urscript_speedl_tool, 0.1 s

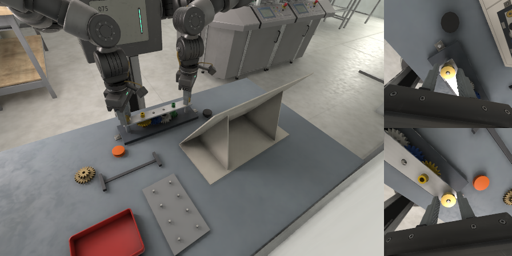R -208 467 495, 0 100 0, -8 0 -100, 37. L 10 466 625, 0 100 0, -23 0 -97, 37. Base. Camera 1401, 5 71 70, 100 -6 0

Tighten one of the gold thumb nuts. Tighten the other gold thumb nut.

speedl(in_tool([0.002, 0.003, 0.000, -0.02, 0.00, -2.19]), a=5) # right
rq_move(170) # right
speedl(in_tool([0.007, 0.004, -0.002, -0.04, -0.01, -2.18]), a=5) # left
rq_move(169) # left
set_base([0.000, 0.000, 0.00])
